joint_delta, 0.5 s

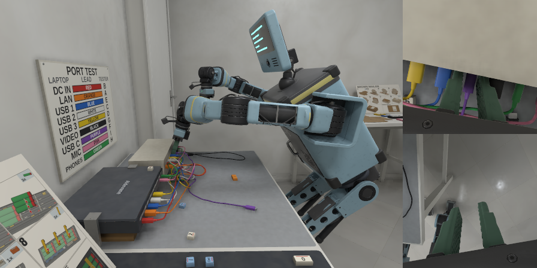R joints 147 49 -90 99 -73 102 -148, 512 -260 207, 3 2 -100, 35 -94 0, 23. L joints 132 9 -101 69 83 -74 62, 669 32 55, 34 0 -94, 0 -100 0, 19. Torso joints 304. Base. Camera 513 1049 398, 2 -97 -25, -100 -2 -3

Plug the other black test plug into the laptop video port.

R500500500500500500500500 L518499512522505476527500 B500500500
